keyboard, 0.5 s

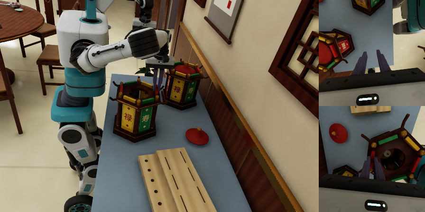R 71 572 967, 4 100 0, -100 4 -8, 11. L -29 506 1275, 0 100 0, -100 0 -9, 35. Base. Camera 834, 8 57 82, 99 -15 0

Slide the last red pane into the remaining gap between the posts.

R> f5 x11
